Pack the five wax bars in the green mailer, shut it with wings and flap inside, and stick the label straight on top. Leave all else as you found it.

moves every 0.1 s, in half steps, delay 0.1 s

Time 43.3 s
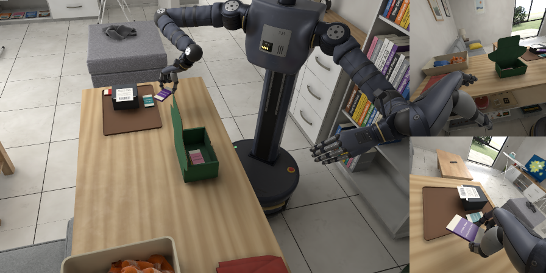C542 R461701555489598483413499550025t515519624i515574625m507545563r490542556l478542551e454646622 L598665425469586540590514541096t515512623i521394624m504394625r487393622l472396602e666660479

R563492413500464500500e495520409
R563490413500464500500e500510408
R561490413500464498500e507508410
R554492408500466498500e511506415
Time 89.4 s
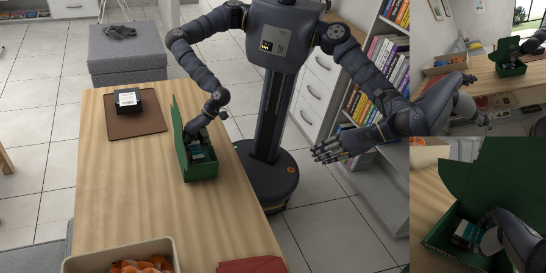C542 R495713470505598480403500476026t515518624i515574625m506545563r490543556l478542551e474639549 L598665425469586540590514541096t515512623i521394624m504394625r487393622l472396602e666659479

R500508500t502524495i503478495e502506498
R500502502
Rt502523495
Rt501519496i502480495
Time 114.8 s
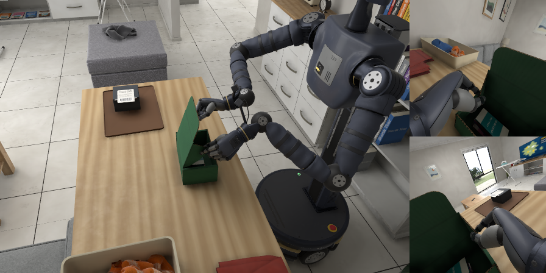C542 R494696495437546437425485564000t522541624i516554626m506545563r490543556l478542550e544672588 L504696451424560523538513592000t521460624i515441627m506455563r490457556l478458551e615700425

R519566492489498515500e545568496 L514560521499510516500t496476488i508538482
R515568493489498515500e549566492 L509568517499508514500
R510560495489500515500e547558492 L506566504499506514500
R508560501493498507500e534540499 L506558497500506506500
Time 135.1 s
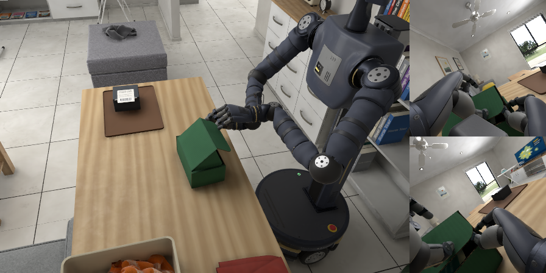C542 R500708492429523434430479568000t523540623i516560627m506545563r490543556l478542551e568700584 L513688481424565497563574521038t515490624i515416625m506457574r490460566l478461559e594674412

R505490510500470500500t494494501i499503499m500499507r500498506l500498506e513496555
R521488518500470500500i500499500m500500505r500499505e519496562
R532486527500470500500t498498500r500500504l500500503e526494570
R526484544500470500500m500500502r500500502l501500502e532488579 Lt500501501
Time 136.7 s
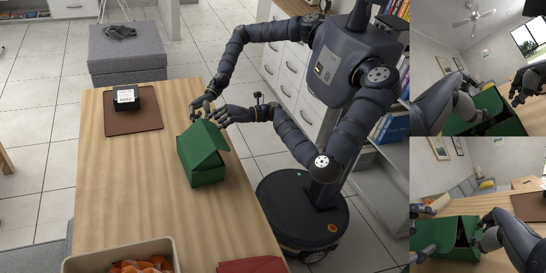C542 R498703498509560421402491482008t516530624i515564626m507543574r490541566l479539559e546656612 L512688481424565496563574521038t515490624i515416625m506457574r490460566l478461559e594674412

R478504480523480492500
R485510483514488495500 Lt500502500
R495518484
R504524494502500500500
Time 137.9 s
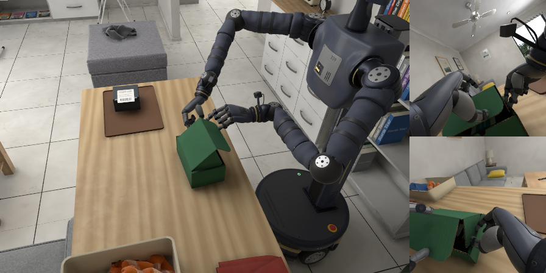C542 R494707493523570433405499467008t517531624i516564625m507543574r490541566l479539559e536636597 L513688481424565496563574521039t515491624i515416625m506457574r490460566l478461559e594674412

R502514502t499504499i500494499r500500499l500500499 L486520495
Rt499509497i501490497m500500497r500500497l500500497 L483524493
Rt499507498i501491498l501500497 L477524492498500498500e494496501
Rt499503499i500496499m500500497r500500497 L475520492498496496500
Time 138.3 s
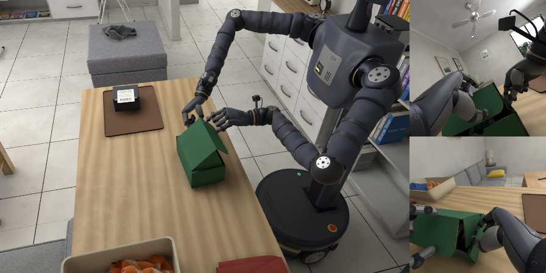C542 R494707493523570433405499467006t517532624i516563625m507543574r490541566l478539559e536636597 L511691480424565497563575521039t516491624i515416625m506457574r490460566l478461559e595675412

Rt497499500i499502501m500500497r500500497l501501498 L472516494494492496500t500500501
Rt497497501i499503501m500500497r500500497 L474514494490488497500
Ri499504501r500501498l500500499 L478512494490490499500
Rt498496501i499505501m500500501r500501500 L484510497492492499500t500499500
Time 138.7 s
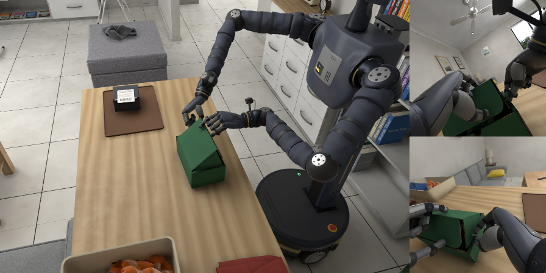C542 R495707494523570433405500467000t518537623i516556623m507543569r490541561l479540555e536636597 L506695479426567490564574521040t516492625i515416625m506457574r490460566l478461559e591675415

Rr500500502l500500501 Lt500499499
Ri499505502m500500502l500500502
Rt497495501m500500502r500499502 L496502500
Ri499506502l500499502 Lt500499500
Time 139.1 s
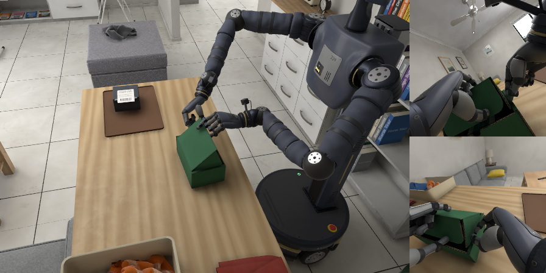C542 R495707494523570433405500467000t518537623i516557623m507543570r490541562l479540556e536636597 L504696478427567485564574521039t517491624i515416625m506457574r490460566l478461559e590676417

Rm500500502r500500501
L498504500t499494500i500505500
Rr500500501 L498508500t499495500
L498510500t499495500i500505500
L498512500t499496500i499500500
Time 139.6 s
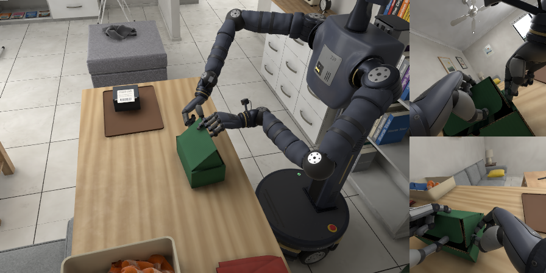C542 R495707494523570433405500468000t518536623i517557624m507543572r490541564l479539558e536636597 L504697478427566485563574521035t516488624i515419626m506457574r490460566l478461559e590676418

L500516500t499496500
L500520500t499499500i500502500
L500520500t501489499i502514499m500500498r500499499l500500499
R500512500 L498518500t501478496i503525495m500500497r500500497l501500497
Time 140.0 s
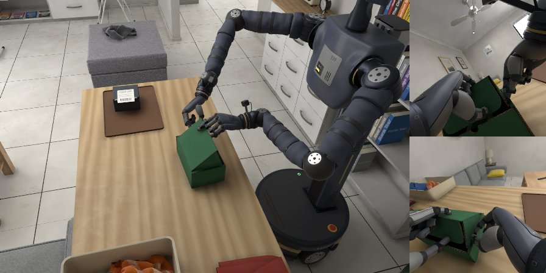C542 R495707494523570433405500468000t518536623i516557624m507543572r490540564l479539558e536636597 L505699479426566485563575521034t515486624i514418626m506457574r490460566l478461559e591677418

L496516498t502472494i503531493m500500497
L496510500t501484497i502517497m500500497r500500497l501499497
Lt500489498i501512498m500500497r500500497
Lt500496500i501506500m500500497r500500497l500500498
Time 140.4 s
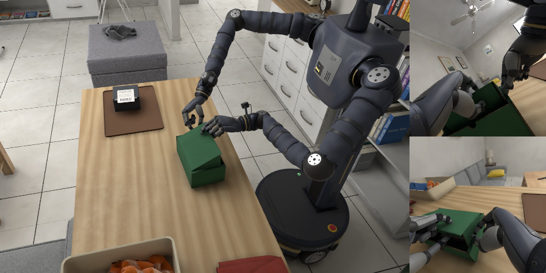C542 R495707494523570433405500467000t518535623i516557624m507543572r490540564l479539558e536636597 L505701479426566485563575521010t516470622i516434623m506457570r490460563l479461556e591678418

Lt500499500i500503500m500500497r500500497l500500498
L498504500502500496500i500502500m500500499r500500499e496492498
L498502500505502490500t500499499i500501499m500500501r500500501l500500501
L498500498507502483500t500500499i500500499m500500502
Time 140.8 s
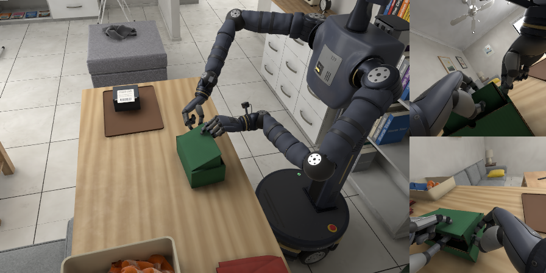C542 R495707494523570433405500468000t518535623i516557624m507543572r490540564l479539558e536636597 L505701479427567486564574521012t516472623i516433625m506457567r490460559l479460554e591678418

L500498498512502475500t500501500i500499500
L500496498514502471500t500502500i500498500
L502496498515502469500t500505500i500495500m500500501r500500501l501500501
L502496500513502467500t500509501i500492500m500500503r500500502l500500502e489474491
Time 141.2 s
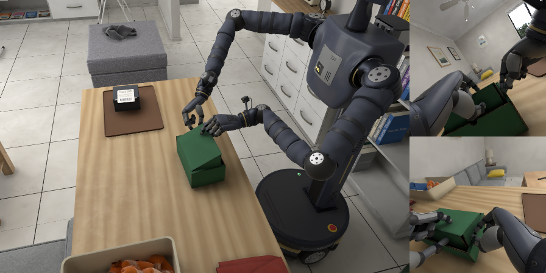C542 R495707494523570433405500468000t518535623i516557624m507543572r490540564l479539558e536636597 L506701479439579493575561526018t516476623i515429625m506457569r490460561l479460555e591675416

L504496502511502467500t500510501i500491500m500500504r500499503l500500503
L506498502510500471500t500506501i500493501m500499504r500499503l500501502
L512506503508500475500i500498501r500500502l500500502
R500504502 L514516503506500478500i500502500r500500502
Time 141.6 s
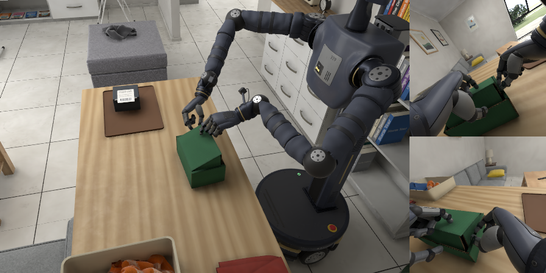C542 R495707494523570433405500467000t518535623i516557624m507543572r490540564l479539558e536636597 L508700480459591501587539530033t515486624i515418625m506457573r491459564l479461558e588670415

R497484512 L516524505505500484500l500500501
R500460528504502502500t498497501 L516528505505500488500i500506500
R510434543509502509500t499498501i499502501m499500502r500500502l500500502 L516528505503500490500i500506500
R522424554515500515500 L512526505501500492500e500502502
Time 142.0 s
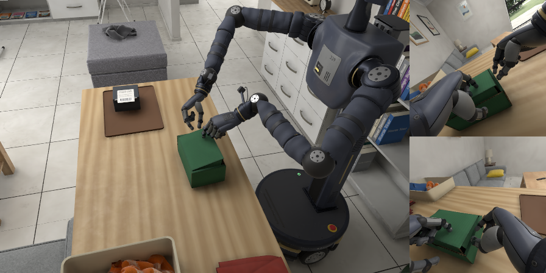C542 R494703497522571434405500468006t515532624i516562625m507543572r490540564l479539558e537631600 L512705481471596505591526531034t515486624i515417625m506456574r491460566l478461559e589671415

R526426554519500518500t500499500i500501500 L510522505502500494500i500506500
R522444544517500515500 L506518502502500494500i500506500
R514474523509500509500
Re504482498 L500496498
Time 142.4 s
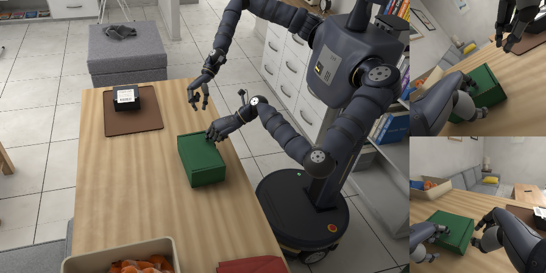C542 R498688508512581442405492468008t515531624i516563626m506543574r490540566l478539560e543615609 L514709482475597507592522531032t515486624i515421625m506456574r491460566l478461559e589672415

L498474498
R498500498 L501448488504500500500i500502500
L507434462510502501500i500498500
L514440433516504501500i500497500e550464432
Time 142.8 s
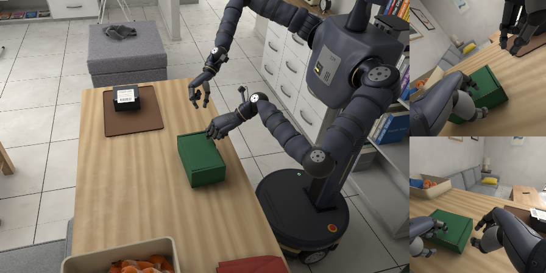C542 R499688509512582443406491468008t515530624i516563626m506543574r490540566l478539560e543613609 L514706481476597507593521531031t515486624i515424625m506456574r491460566l478461559e589670414

L518460407524504502500i500497500e581464414
L521474393530504502500e606466412
L521480389530504500500e613464423
L521480391530504500500e610456437
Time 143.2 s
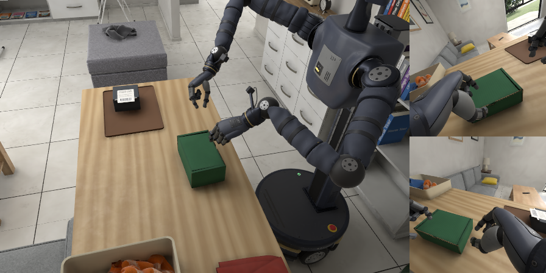C542 R499688509512582443406491468008t515530624i516563626m506543574r490540566l478539560e543613609 L518694463475594524593517532032t516486624i515421625m506456574r491460566l478461559e605662397

L521480393530504502500e607452449
L521482397528504502500
L517484411524504502500
L511488435518502501500
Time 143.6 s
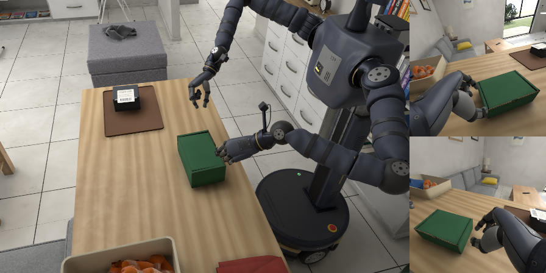C542 R499688509512582443406491468008t515530624i516563626m506543574r490540566l478539560e543613609 L522690443475587543594511532032t515486624i515421625m506456574r491460566l478461559e628652386

R500500500 L504494470
L500500494502500500500
hold
hold
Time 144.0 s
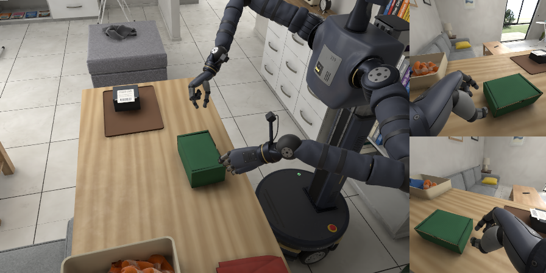C542 R499688509512582443406491468008t515530624i516563626m506543574r490540566l478539560e543613609 L524688432475582552594509532032t516486624i515420625m506456574r491460566l478461559e634649384

hold
L502500500
L502500502
R500500500 L502500502
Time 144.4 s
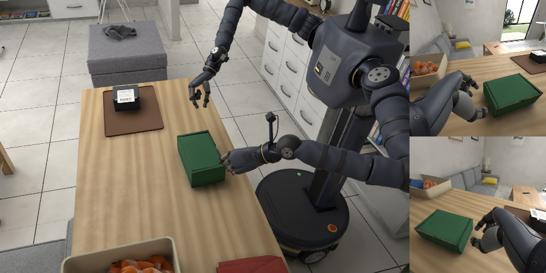C542 R499688509512582443406491468008t515530624i516563626m506543574r490540566l478539560e543613609 L524688432475582552594509532032t516486624i515420625m506456574r491460566l478461559e634649384

hold
hold
B500500501
B504500507
B513500521
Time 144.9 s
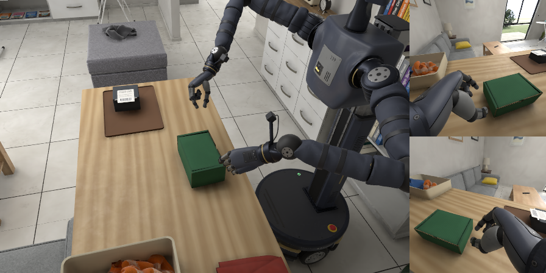C542 R499688509512582443406491468008t515530624i516563626m506543574r490540566l478539560e543613609 L524688432475582552594509532032t516486624i515420625m506456574r491460566l478461559e634649384

R498500496 L498502498 B523501539
L497506494 B531501553
B536502560
R498502496 L500502496 B539502564
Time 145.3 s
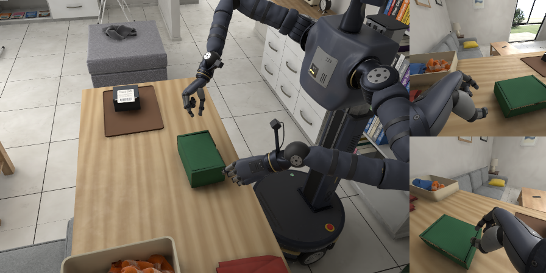C542 R494687495516581444409491460008t515530624i516563626m506543574r490540566l478539560e526613595 L526687421470582549591509540032t516486624i515420625m506456574r491460566l478461559e641649381

B538502564
B534502557
B527501546
L502498502 B518501530
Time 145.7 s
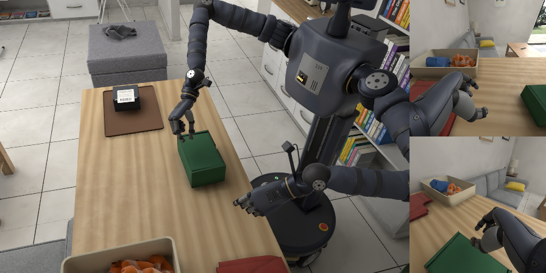C542 R486688456528582449419492442008t515530624i516563626m506543574r490540566l478539560e499613565 L534688391461582542581509558032t516486624i515420625m506456574r491460566l478461559e653648378

R501496506500500500500 B508500513
L499494508
hold
R502500504 L500498502
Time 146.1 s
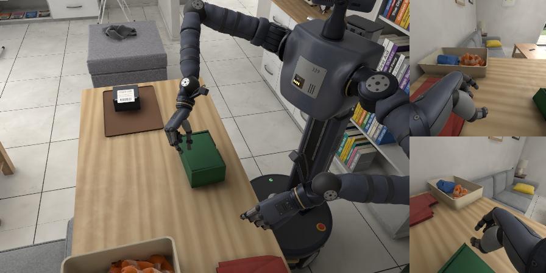C542 R485688446531582451422492437008t515530624i516563626m506543574r490540566l478539560e493612555 L536688383458582540577509563032t515486624i515420625m506456574r491460566l478461559e656649377

hold
hold
hold
hold
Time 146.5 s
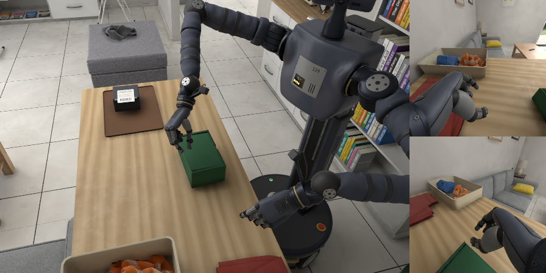C542 R486688447531582451422492438008t515530624i516563626m506543574r490540566l478539560e493612556 L536688384458582540578509562032t516486624i515420625m506456574r491460566l478461559e656649377

hold
hold
hold
Rt500496501i500505501m500500503
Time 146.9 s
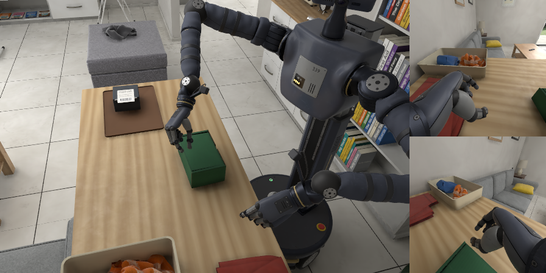C542 R486688447531582451422492438008t515530624i516563626m506543574r490540566l478539560e493612556 L536688384458582540578509562032t516486624i515420625m506456574r491460566l478461559e656649377

Rt500484502i501518502m499502517
Rt500472502i503531501m499521540
Rt500468499i506533498m499553544
Rt500473497i506523497m501552529
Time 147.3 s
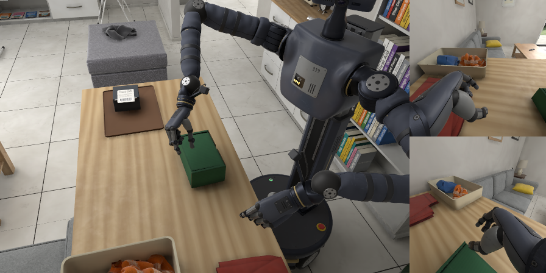C542 R486688447531582451422492438035t515514627i517582628m505547597r490540566l478539560e493612556 L536688384458582540578509563032t516486624i515420625m506456574r491460566l478461559e656649377

Rt500484496i505512497m501532508
Rm501517500
hold
hold
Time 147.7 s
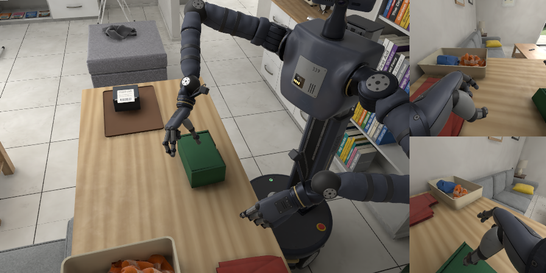C542 R486688447531582451422492438096t515488623i523604625m506600625r490540566l478539560e493612556 L536688384458582540578509563032t516486624i515420625m506456574r491460566l478461559e656649377

Ri500502499e498512504
Re495528514
Re494536520
Re495542518
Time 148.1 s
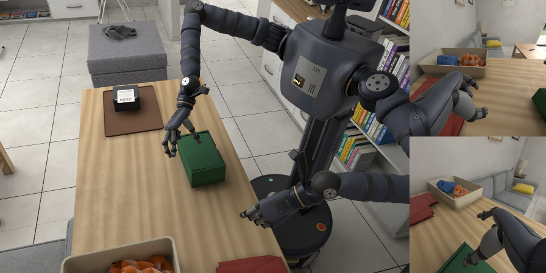C542 R486688447531582451422492438096t515487623i523603625m506606625r490540566l478539560e493615557 L536688384458582540578509563032t516486624i515420625m506456574r491460566l478461559e656649377

Re496542522
Re497548518
Re498548522
Re499554516
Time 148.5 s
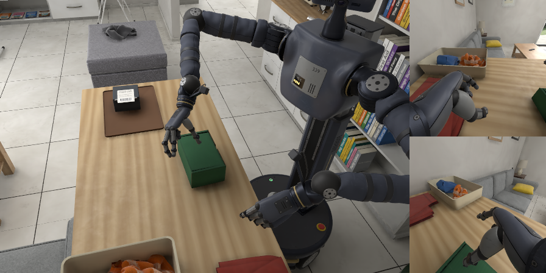C542 R486688447531582451422492438096t515487623i523602626m506606625r490540566l478539560e492624562 L536688384458582540578509563032t516486624i515420625m506456574r491460566l478461559e656649377

Re499554516
Re503556514 Le502504500
Re505560512
Re507558511
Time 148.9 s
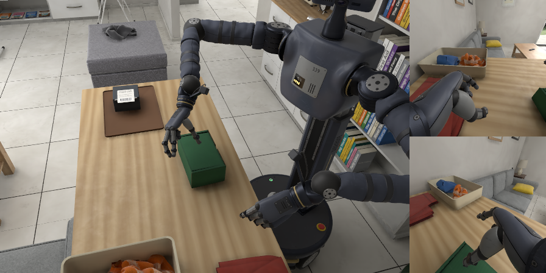C542 R486688447531582451422492438096t515487623i523602626m506606625r490540566l478539560e492636565 L536688384458582540578509563032t516486624i515420625m506456574r491460566l478461559e656649377

Re508554505
Re510556505
Re512558501
Re514558499
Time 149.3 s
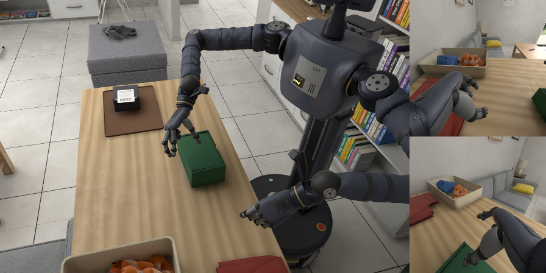C542 R486688447531582451422492437096t515487623i523602626m506606625r490540566l478539560e493648567 L536688384458582540578509563032t516486624i515420625m506456574r491460566l478461559e656649377

Re516560495
Re519562494
Re521562490
Re523560486
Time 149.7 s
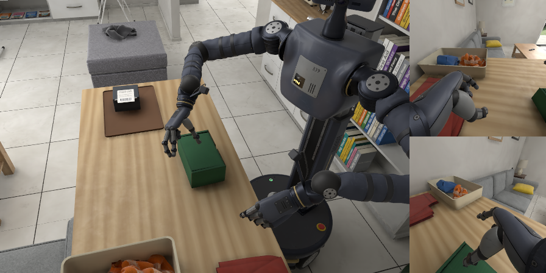C542 R486688447531582451422492437096t515487623i523602626m506606625r490540566l478539560e497661566 L536688384458582540578509563032t516486624i515420625m506456574r491460566l478461559e656649377

Re526560482
Re528562478
Re532564473
R496498506502498502500t500513502i500496500m500493500e526546478
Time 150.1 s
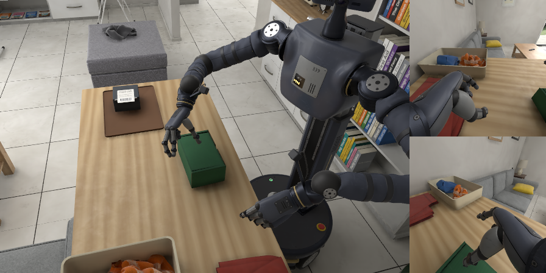C542 R486688447531582451422492437096t515487623i523602626m506606625r490540566l478539560e503675562 L536688384458582540578509563032t516486624i515420625m506456574r491460566l478461559e656649377

R482496525508492505500t500518502i500491500m500487500e506508499
R466494543515484507500t500516501m500487500
R455490557521478510500t500512500i501496498m500488500
R451490564523474510500t500512500i501493499m500488500
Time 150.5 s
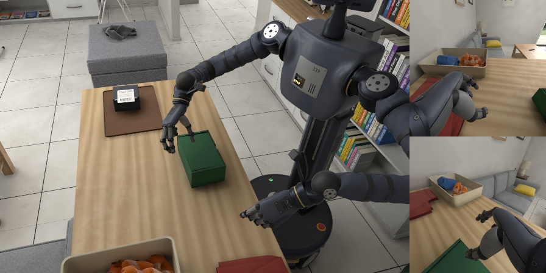C542 R482687452531585458427493432074t515504625i523592626m506594625r490540566l478539560e504678562 L536688384458582540578509563032t516486624i515420625m506456574r491460566l478461559e656649377

R448490568523472512500t500514500i500490500m500488500
R448494566525474512500t500512500i500488500m500488500
R450498566525474512500t500509500i500488500m500488500
R450502568525472512500t500509500i500488500m500488500
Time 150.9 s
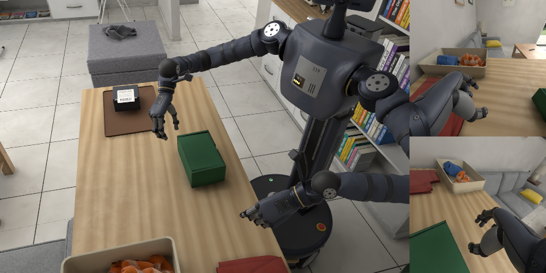C542 R472686466530593477440500420050t515517625i524584626m506580625r490540566l478539560e500668566 L536688384458582540578509563032t516486624i515420625m506456574r491460566l478461559e656649377

R448508568525474512500t500502500i500488500m500495500
R450514566525474510500t500503500i500494500m501495500
R450518566525472510500t500500499i500499500m500499500
R450522566523472512500t501510498i499496499m500495499r500500499l501500499
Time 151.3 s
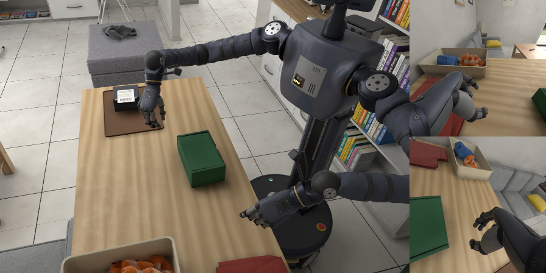C542 R461687481524597501457511411028t515525625i524568626m506569625r490540566l478539560e497662567 L536688384458582540578509563032t516486624i515420625m506456574r491460566l478461559e656649377

R452526566523474514500t500501500i500498500m500499500r499500500l501500500
R450526568525474514500t501509498i500494499m500496499r500500498l500500498
R450526568525474512500t500499500i500499500m500499500r500500501l500501500
R452526566525474512500t500497501i500501500m500501501r500500501l500500501
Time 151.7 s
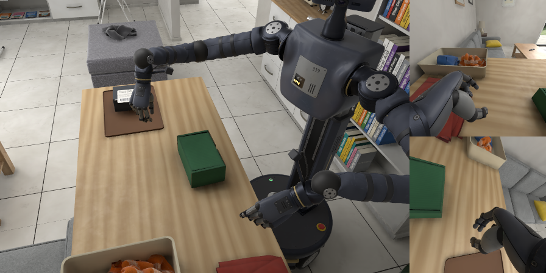C542 R449692497512597522474525407020t515530624i523566625m506565625r490540566l479539560e496658567 L536688384458582540578509563032t516486624i515420625m506456574r491460566l478461559e656649377

R452528566525474512500m500502501l500500501
R452528566525472512500
R452528568525472512500
R452528568525474512500
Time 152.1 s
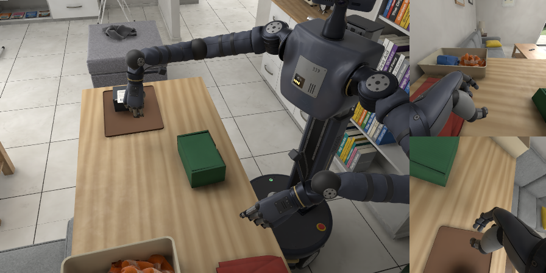C542 R436699514496590543492543410022t515528624i524566625m506565625r490540566l478539560e495656567 L536688384458582540578509563032t516486624i515420625m506456574r491460566l478461559e656649377

R452528568523474512500
R454530568523472512500
R452528568525472512500
R455526564523474512500
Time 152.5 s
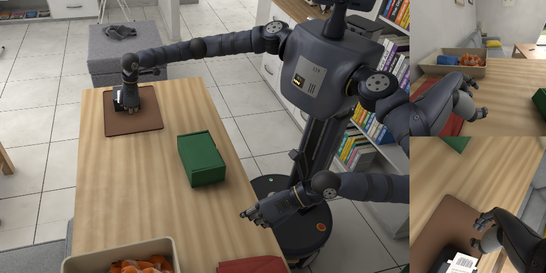C542 R425705530478580556506558419023t515528625i524566625m506565625r490540566l478539560e495655567 L536688384458582540578509563032t516486624i515420625m506456574r491460566l478461559e656649377

R463524555519478510500
R475518540515486507500
R486508519508492505500
hold
